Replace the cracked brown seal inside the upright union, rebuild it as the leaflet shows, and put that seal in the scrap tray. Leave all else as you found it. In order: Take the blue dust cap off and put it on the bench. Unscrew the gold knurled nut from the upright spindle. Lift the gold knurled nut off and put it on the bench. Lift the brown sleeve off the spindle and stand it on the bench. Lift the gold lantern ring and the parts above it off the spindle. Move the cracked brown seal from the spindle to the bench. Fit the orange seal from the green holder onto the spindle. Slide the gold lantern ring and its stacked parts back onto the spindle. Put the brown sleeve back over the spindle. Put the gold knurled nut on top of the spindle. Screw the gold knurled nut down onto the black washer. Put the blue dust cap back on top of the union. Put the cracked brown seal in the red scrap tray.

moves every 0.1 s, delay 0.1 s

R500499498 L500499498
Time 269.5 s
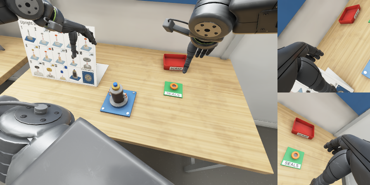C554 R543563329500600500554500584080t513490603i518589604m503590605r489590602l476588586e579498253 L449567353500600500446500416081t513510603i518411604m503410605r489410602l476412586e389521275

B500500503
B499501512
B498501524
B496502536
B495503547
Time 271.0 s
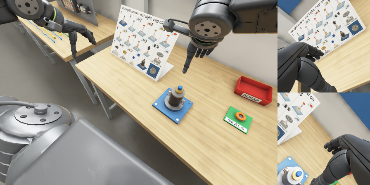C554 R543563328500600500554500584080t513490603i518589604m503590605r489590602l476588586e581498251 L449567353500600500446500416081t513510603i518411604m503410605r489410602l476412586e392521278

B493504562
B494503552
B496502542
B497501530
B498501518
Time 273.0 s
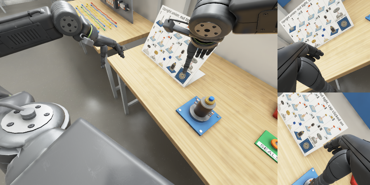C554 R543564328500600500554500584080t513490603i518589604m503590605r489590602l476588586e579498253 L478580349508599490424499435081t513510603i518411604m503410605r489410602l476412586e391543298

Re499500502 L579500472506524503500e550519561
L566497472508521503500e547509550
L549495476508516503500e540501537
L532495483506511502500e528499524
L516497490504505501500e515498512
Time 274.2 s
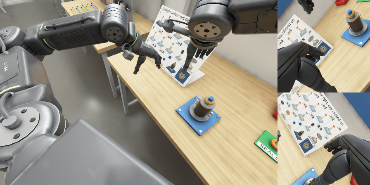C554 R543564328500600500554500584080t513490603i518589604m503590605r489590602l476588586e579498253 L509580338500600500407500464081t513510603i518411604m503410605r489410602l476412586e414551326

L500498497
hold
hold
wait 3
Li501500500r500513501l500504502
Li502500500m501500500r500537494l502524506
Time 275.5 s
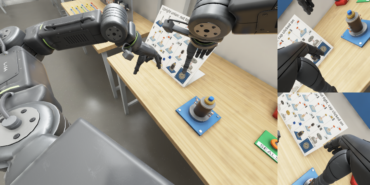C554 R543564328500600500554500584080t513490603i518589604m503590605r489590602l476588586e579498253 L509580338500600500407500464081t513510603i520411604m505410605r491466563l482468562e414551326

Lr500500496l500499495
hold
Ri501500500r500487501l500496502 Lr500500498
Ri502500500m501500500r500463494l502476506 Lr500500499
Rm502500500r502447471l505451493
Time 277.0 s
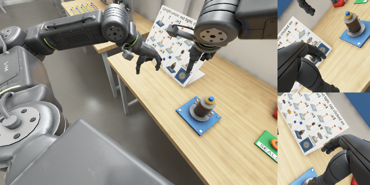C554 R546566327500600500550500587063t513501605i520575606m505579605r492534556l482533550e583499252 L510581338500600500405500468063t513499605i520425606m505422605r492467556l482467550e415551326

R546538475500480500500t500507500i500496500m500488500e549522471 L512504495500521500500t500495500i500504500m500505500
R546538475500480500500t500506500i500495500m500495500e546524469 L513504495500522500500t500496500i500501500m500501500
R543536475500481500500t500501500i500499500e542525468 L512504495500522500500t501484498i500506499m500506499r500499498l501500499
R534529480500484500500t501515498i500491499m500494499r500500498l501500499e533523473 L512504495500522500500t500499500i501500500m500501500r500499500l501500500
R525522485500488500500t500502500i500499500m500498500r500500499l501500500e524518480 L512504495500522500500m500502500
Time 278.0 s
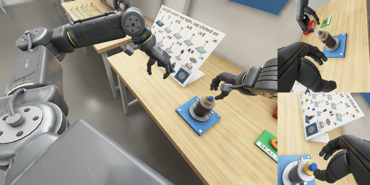C554 R570587314500600500513500599031t512518604i520562605m505562605r492534555l482533550e608513234 L520584335500600500404500529046t513490605i520431605m505432605r492466556l482467550e426555333

L511503495500520500500e520502508
L509502496500516500500
L506502497501512500500
L503501498
hold
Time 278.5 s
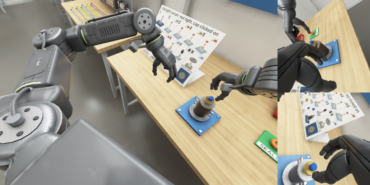C554 R570587314500600500514500599036t513515604i520564605m505564605r492534556l482532550e608513234 L524586334500600500416500555046t513490605i520431605m505432605r492466556l482467550e435556336

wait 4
R500499498
hold
hold
hold
R501506499
R502513500t500503500i500498500m500498500
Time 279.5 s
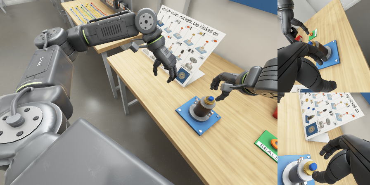C554 R570587314500600500514500599036t513515604i520564605m505564605r492534556l482532550e608513234 L524586334500600500417500556046t513490605i520431605m505432605r492466556l482467550e435556337

R503520500t500506500i500495500m500496500
R503522501m500495500
R502521500t500505500i500496500m500496500e506518508
R500517499t500504500i500496500m500496500
Rt500504500i500496500m500496500
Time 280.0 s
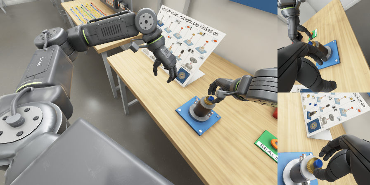C554 R571595314500600500514500599025t513521604i520558605m505558605r492534556l482532550e610517237 L524586334500600500417500556046t513490605i520431605m505432605r492466556l482467550e435556336

R499504498t500504500i500496500m500496500
Rt500504500i500496500m500496500
R500500499t500504500i500496500m500496500
Rt500504500i500495500m500496500
Rt500504500i500495500m500498500
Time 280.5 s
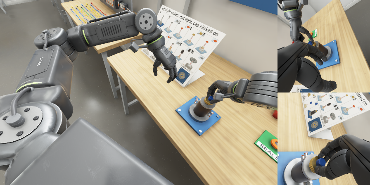C554 R571597314500600500514500599014t513527605i520553606m505553605r492534556l482532550e611520237 L524586334500600500417500556046t513490605i520431605m505432605r492466556l482467550e435556336

Rt500503499i500498499
Rt500510496i499495498m500496498r500500498l500501499
Rt501517494i499492497m500493497l501500498
Rt502517493i498491497m500492496r500500497l501500498
Rt503523490i498487495m499489494l501500498
Rt503521491i498488496m499490495r500500498l500500498
R500499499t503517494i498490497m499492497r500500498l500500498
R500497499t503518493m500492497r500500498l500500498
R500495499t503517494r500500498
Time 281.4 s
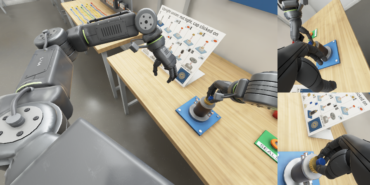C554 R571597314500600500514500599010t512529604i520552605m505551605r492534551l482533546e611520237 L524586334500600500417500556046t513490605i520431605m505432605r492466556l482467550e435556337

R500493499t503517493r500500498l500501498
R500492499t504520492i499489496m500491496r500500498
R500492499t504522490i498487495m499490495r500501498 L500499498
R499495498t502517493i499490496m499493496l500501499
R500496499
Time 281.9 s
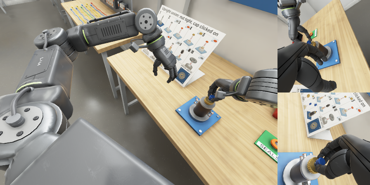C554 R571595314500600500514500599009t513529604i520552606m505550604r492534548l482534544e611519237 L524586334500600500417500556046t513490605i520431605m505432605r492466556l482467550e435556337

R500496499t502516494m500494497r500501499
R500495499l500501499
R500493498
R499491498t501517493i497489496m501493497r499501499
R500492499
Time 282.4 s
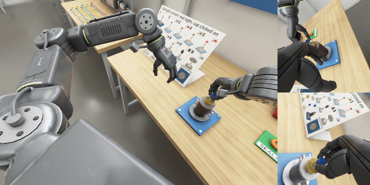C554 R571593314500600500514500599009t514530604i521552605m504550604r492535547l482535543e610518236 L524586333500600500417500556046t513490605i520431605m505432605r492466556l482467550e435556337

Rt500518493
R500497499
Rt500519492i498487495m499492497
Rt500520492
Rt501521491
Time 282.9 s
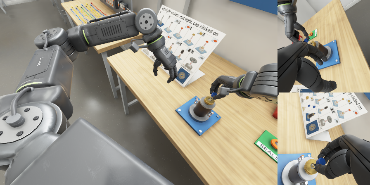C554 R571591314500600500514500599009t514530604i519552605m505550604r491536547l482535542e610517235 L524586333500600500417500556046t513490605i520431605m505432605r492466556l482467550e435556337

R500499499t500519492i499488496 L501499498
R503494500t500516494i499490497m501494497 L508500496
R507490502500499500500t499514495 L517500492
R518498506500496500500t499512496i498491497m501495498 L532501486
R529512510500492500500t499511496i498492497m500495498e513522494 L546501480
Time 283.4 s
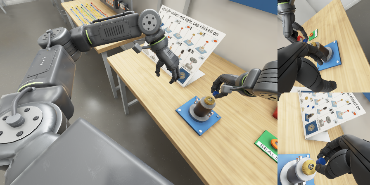C554 R573589315500600500513500599009t513529604i521552605m505551604r491536547l482535542e610516234 L528586332499600500417499556046t513490605i520431605m505432605r492466556l482467550e438556337

R539530513500490500500m500496498e517535497 L557502475
R544541514500489500500t500511496i498493497e519546499 L563502473
R544547515501488500500i498494498e515544502 L566502472500500499500
R544548514501488500500t501510497m500496499 L565503471
R543549514501487500500 L562505472
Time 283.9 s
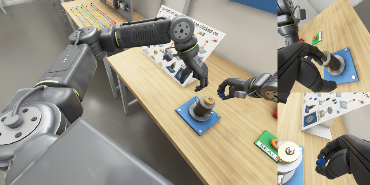C554 R588603321500600499498501600010t512529604i520552605m505551604r491536547l482535542e616529233 L552587322499600500417499556046t513490605i520431605m505432605r492466556l482467550e459557340

R541548514501486500500 L556507475e555499491
R536546513501489499500 L541511482
R530542511 L525513488
R519533507e498527510 L510510494
R509525504t501507498i499495499m500497499e497519510
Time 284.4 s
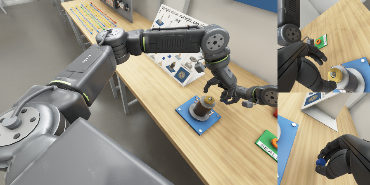C554 R604621327500600499482500598010t512529604i520552605m505551605r491536547l482535542e617545237 L571591314499600500417499556046t513490605i520431605m505432605r492466556l482467550e479556337

R502519501t500503500i500498500m500499500e498512508
R500516500t500499500i500501500m500501500e497510507
R499509499500500500500t500499500m500501500
Rt500498500i500502500m500502500
Rt500498500i500503500m500503500
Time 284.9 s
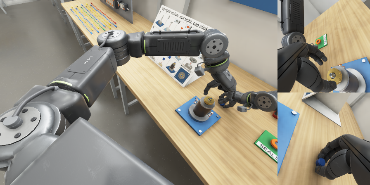C554 R606630328500600500482500598014t512527604i520553605m505553605r491536547l482535542e617551239 L571593314500600500417500556046t513490605i520431605m505432605r492466556l482467550e480557337

Rt500493500i500506500m500506500r500499501l500499501
Rt500491500i500508500m500508500r500498503l501498502
Rt500490500i500508500m500507500r500499505l500499503
Rt501492500i500507500m500506500l501498504
Rt501494500i500505500r500500502l500499505
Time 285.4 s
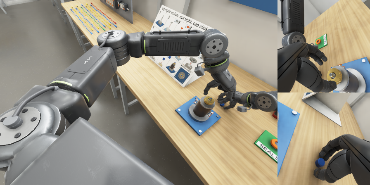C554 R606630328500600500482500598030t512518604i520561605m505561605r491534551l482534546e617551239 L571593314500600500417500556046t513490605i520431605m505432605r492466556l482467550e480557337

Rt500498501i500501501m500501501r500500504l501499504 L499499501
Rt500504500m500499500
Rt500510499i500497500m500497500r500500501l500501500
Rt501514498i500495499m500495499r500500498l500500498 L498500500
R499501499t501511498i500494499m500495499l501500498
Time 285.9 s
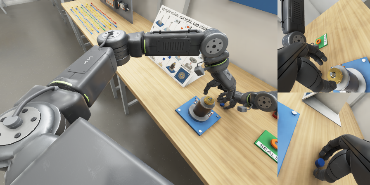C554 R606630328500600500482500598026t513522604i520561605m505560605r491534554l482533549e617551239 L571593315500600500417500556046t513490605i520431605m505432605r492466556l482467550e480557337

Rt500494501i500498500m500500501r500500502l500500501
Rm500502501r500500502
Ri500501501
R499496499r500500501 L500502499t500497500i500501500m500501500
R499489499m500502500 L500507500t500491499i500504500m500504499r500500498l500500499
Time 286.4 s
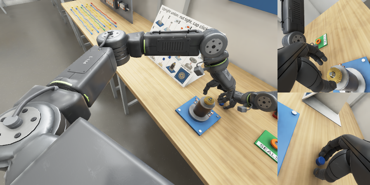C554 R606630328500600500482500598026t513520604i520559605m505559605r491534555l482533550e617551239 L571593315500600500417500556046t513490605i520431605m505432605r492466556l482467550e480557337

R498477493t499494500i500506500m500506500 L499514500t500496500i500502500m500501500r500500499
R498465482t500489500i500511500m500511500 L498518501t500502500l500501500
R496459469502504500500t500485500i500515499m500515500 L498519500t500498500i500504500m500504500r500500501
R496458457504510500500t500483500i500517500m500517500e514477450 L498516500t500496500i500505500m500504500
R495460449505515500500t500486500i500513500m500513500 L499512499t500496500m500505500
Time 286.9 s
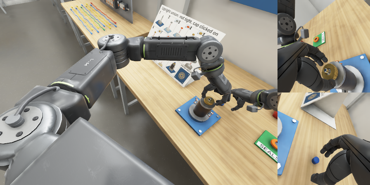C554 R606618321500600501485499599053t513507605i520572605m505572605r491534555l482533550e619545233 L571599315500600500417500556037t513485604i520436605m505435605r492466555l482468550e480560337

R495460444505517501500 Lt500501500i500505500m500504500
R495461444505516501500 Li500504500m500504500
R495463446504514501500 Li500504500m500504500
R495469454503511500500 Li500499500m500504500
R496476465502508500500 Lm500502500
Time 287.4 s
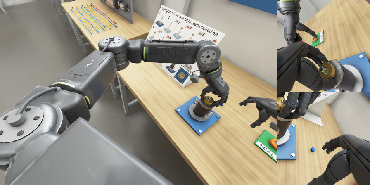C554 R605602300501600509507491599074t513496604i520583606m505583605r491534555l482533550e623541205 L571601315500600500417500556032t512486604i520441605m505441605r492466556l482468550e480562337

R497484478501505500500 Lt501483497i499508499m500506498r500500499l500499499
Lt503466489i498517495m500514494r500500497l500500498
R498496496 Lt505457480i498522492m499520490l501500498
Li498522492m499520490l501500498
Lt506458479i497523491m499522490r500500498l501500498
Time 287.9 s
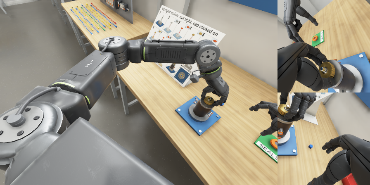C554 R604597292501599511513489599074t513496604i520583606m505583605r491534555l482533550e622542194 L571601315500600500417500556027t512482604i521442605m505443604r492466553l482467548e480562337

Lr500500498l500500498
R499500499 Lr500500498l500500498
hold
Lr500500498l500500498
hold
L498500499500493500500
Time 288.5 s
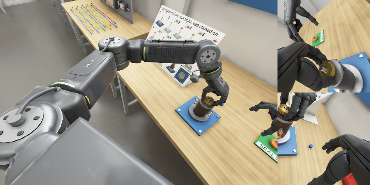C554 R604597292501599510513490599074t513496604i520583606m505583605r491534555l482533550e622542193 L571601315500600500417500556027t512482604i520442605m506443605r492466550l482467545e480562337

L498500498500481500500r500499498l500499499
L498500497500469500500
L498500497500462500500
R498499499500501500500 L499500496500460499500
L499500496500459499500t511458479i497522492r499499499l500499499
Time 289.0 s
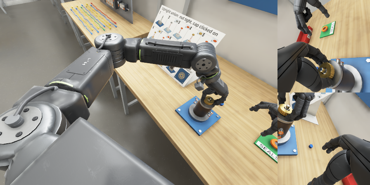C554 R604597292501599510513490599074t513496604i520583606m505583605r491534555l482533550e622542193 L571601315499600500403500525027t507482604i520443605m506442605r492466548l482466544e477560338

L500500496500459499500
L500500497500459500500t518457479i496519493m497523489
R499499500 L500500498500466500500t523458479r500499500
L500499499500478500500t526458478i496517493m495524488
hold
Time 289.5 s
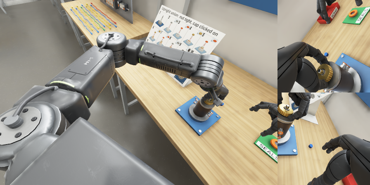C554 R604597292501599510514490599074t513496604i520583606m505583605r491534555l482533550e622542193 L572601314501600500404501471024t499481602i520446605m510442605r491464547l482465543e479559338

Lt524456477i497519492m495524488
hold
L500500494t515456477i497523491m498523489
Lt506465486i499519494m502515494
L500500494t496489498i500507499m503504498
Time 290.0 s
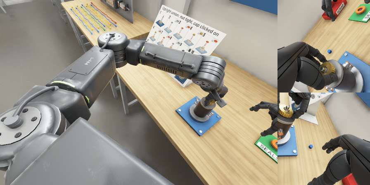C554 R604597292501599510514490599074t513496604i520583606m505583605r491534555l482533550e623542192 L572601315501600500406501465024t522481604i518442605m501446604r491464547l482465543e480559336

L500500495t493502500i501500500m502497500
L500500496t493503500i500499500m501497500
L500500498t497502500i500499500m501498500
L499498500t499502500i500498500m501499500
L499496502t500506500i500494500m501496500r500501501l500500501
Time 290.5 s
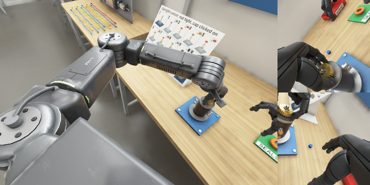C554 R604597292501599510514490599074t513496604i520583606m505583605r491534555l482533550e622542193 L571601315501600500406501466032t514485604i518440606m502440605r491464547l482465543e479559338

Lt499507500i501489500m501490500r500501504l501502502
L499497501t499504500i501493500m502491500r500501503l500501503
Lt499501500i501498500m502496500r500501505l501502503
Lt499499500r500501504l500500505
Lr500501504
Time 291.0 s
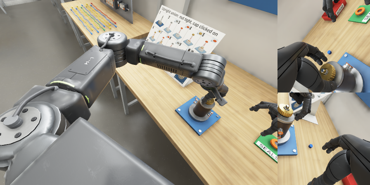C554 R604597292501599510514490599074t513496604i520583606m505583605r491534555l482533550e622542194 L572600315500600500406500466047t513491604i520432606m505431605r492466552l482467546e479559338

Lt500499500r500500502
L500500501t500499500r500500501
L503500503r500500501
L508500500500500501500
L515500492
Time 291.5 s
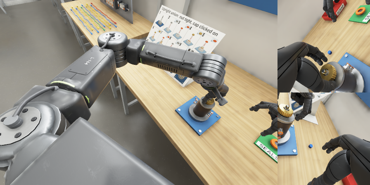C554 R604597292501599510514490599074t513496604i520583606m505583605r491534555l482533550e622542194 L572600316500600500406500466045t513490604i520432606m505432605r492466555l482467550e480559337

L521499490
L526499496t501495500e525498491
L524499507t502491500e519496493
L518499519t499488500
L505499526t496488500
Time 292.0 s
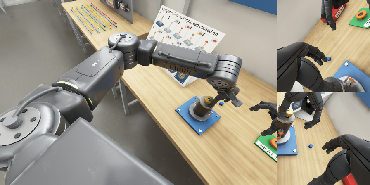C554 R604597292501599510514490599074t513496604i520583606m505583605r491534555l482533550e622542194 L581600315499600500406499466050t517494604i520432606m505432605r492466555l482467550e488558335

L490499528t493491500
L478499520t492496500
L471499507t493501500
L473499492t496505500
L481499480t499507500
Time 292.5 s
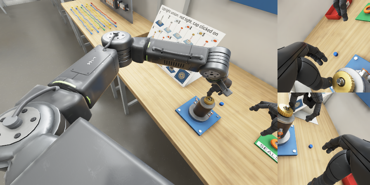C554 R604597292501599510514490599074t513496604i520583606m505583605r491534555l482533550e622542193 L576600322500600500406500465037t510481604i520432606m505432605r492466555l482467550e483558336

L494499474t501508500
L507499473500500500500t504508501
L518499480t509505501
L526499492t511499501e525497491
L526499506t511492501
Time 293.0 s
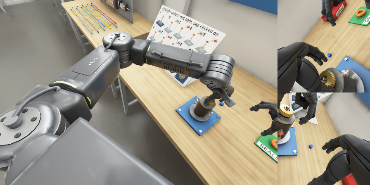C554 R604597292501599510514490599074t513496604i520583606m505583605r491534555l482533550e623542193 L577600314500600500406500466054t508499604i520432606m505432605r492466555l482467550e484558336

L519499519t506488500
L506499526t501487500
L491499527t496489500
L479499520t494494500
L471499508t492500500
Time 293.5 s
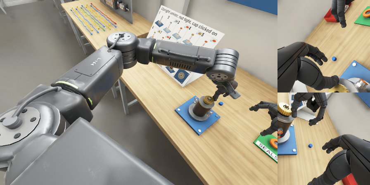C554 R604598292501599510514490599074t513496604i520583606m505583605r491534555l482533550e622542194 L581600321499600500406499465037t522482604i520432606m505432605r492466555l482467550e487558335

L473500494t491507501
L479500480t493513502
L492500473t497516502
L506499471t502515501e516498495
L519499479t508510501
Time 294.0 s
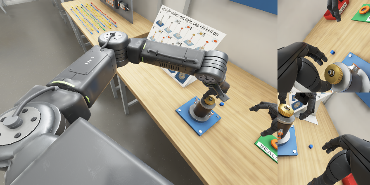C554 R604597292501599510514490599074t513496604i520583606m505583605r491534555l482533550e623542193 L574600317500600500406500465044t504489604i520432606m505432605r492466555l482467550e481558337

L527499492t510503501
L525499507t509496501
L518499520t506491501
L505499526t501488500
L491499527t496487500
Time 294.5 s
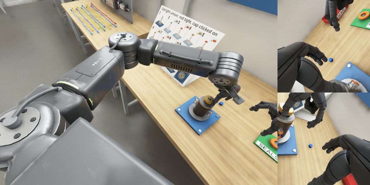C554 R604597292501599510514490599074t513496604i520583606m505583605r491534555l482533550e622542194 L582599317499600500406499465054t523498604i520432606m505432605r492466555l482467550e488558335

L479500521t493490500
L472500510t489497500
L472501495t489506501
L479501481t487513502
L491500472t491519502e504498499
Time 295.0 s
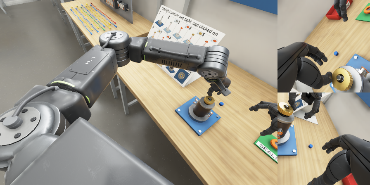C554 R604597292501599510514490599074t513496604i520583606m505583605r491534555l482533550e622542193 L575599321500600500406500465029t512473602i520432606m505432605r492466555l482467550e481558336

L506500471t498519502
L518499479t505513501
L526499492t509505501
L525499506t511498501
L519499519t508492501
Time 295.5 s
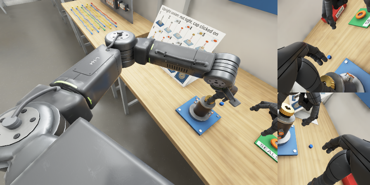C554 R604597292501599510514489599074t513496604i520583606m505583605r491534555l482533550e623542194 L579598314499600500406499466058t510502604i520432606m505432605r492466555l482467550e486557336

L507500527t501488500
L492500528t495487500
L479500522t492488500
L471500511t488494501
L471501496t489504501
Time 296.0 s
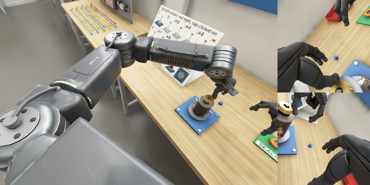C554 R604597292501599510514490599074t513496604i520583606m505583605r491534555l482533550e621542194 L579598322500600500406500465034t523478603i520432606m505432605r492466555l482467550e485557336

L478501481t486512502e491498503
L491501472t490518502
L506500470t496518502
L518499478t504512501
L526499492t509505501
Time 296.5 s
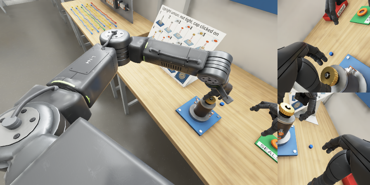C554 R604597292501599510514490599074t513496604i520583606m505583605r491534555l482533550e623542193 L575598315500600500406500466049t501494603i520432606m505432605r492466555l482467550e482557337

L525500508t509498501
L518500521t505492501
L505500527t500489500
L490500527t494490500
L478501520t492495500
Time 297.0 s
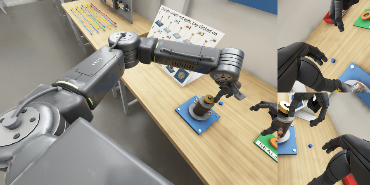C554 R604597292501599510514490599074t513496604i520583606m505583605r491534555l482533550e622542194 L582598319499600500406499465044t522489604i520432606m505432605r492466555l482467550e488557335

L470501508t490502500
L472501492t493506500
L480500479t497508500
L488499476t500506500e497499501
L491499482e498496501
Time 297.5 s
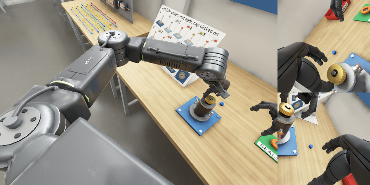C554 R604597292501599510514490599074t513496604i520583606m505583605r491534555l482533550e623542193 L574598319500600500406500465045t508489604i520432606m505432605r492466555l482467550e481558337

L493499491t503501500e497498501
L494500497t503499501e497499501
Lt503498501
hold
Lt501499500
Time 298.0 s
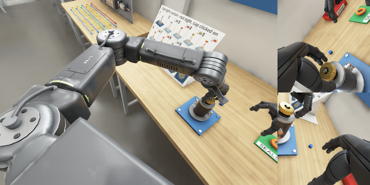C554 R604597292501599510514490599074t513496604i520583606m505583605r491534555l482533550e622542193 L571598315500600500406500465045t512489605i520432606m505432605r492466555l482467550e479557338

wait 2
L502499501
L506500501
L513500495
L519500490
L524499492
